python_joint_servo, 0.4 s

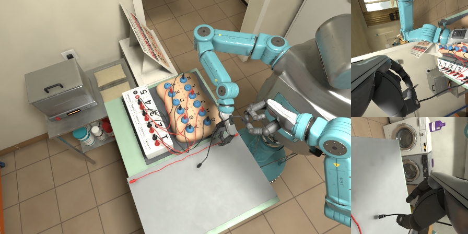R joints 97 55 -95 134 56 -44 -10, 448 -99 1016, 60 0 -80, -1 100 0, 18, tips 15 24 124, 15 70 125, 6 43 74. L joints 101 17 -39 98 88 -78 -58, 469 -30 1342, 73 -42 -54, 50 86 0, 1, tips 18 -34 107, 20 -56 108, 7 -45 63. Torso joints 304. Base. Camera 757 87 1896, -22 -39 -89, -83 56 -3
right.servo_j([1.696, 0.959, -1.651, 2.337, 0.977, -0.768, -0.176])
right.gripper.move(0.018)
right.move_thumb(0.015, 0.024, 0.124)
right.move_index(0.015, 0.070, 0.125)
right.move_middle(0.006, 0.043, 0.074)
left.servo_j([1.754, 0.290, -0.678, 1.709, 1.542, -1.357, -1.007])
left.gripper.move(0.001)
left.move_thumb(0.018, -0.034, 0.107)
left.move_index(0.020, -0.056, 0.108)
left.move_middle(0.007, -0.045, 0.063)
torso.move(0.304)
base.move(0.000, 0.000, 0.000)

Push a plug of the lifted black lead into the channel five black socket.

right.servo_j([1.632, 0.821, -1.680, 2.235, 0.846, -0.759, -0.094])
right.gripper.move(0.017)
left.servo_j([1.827, 0.250, -0.669, 1.580, 1.564, -1.382, -1.059])
left.gripper.move(0.000)
left.move_thumb(0.019, -0.044, 0.101)
left.move_index(0.021, -0.047, 0.102)
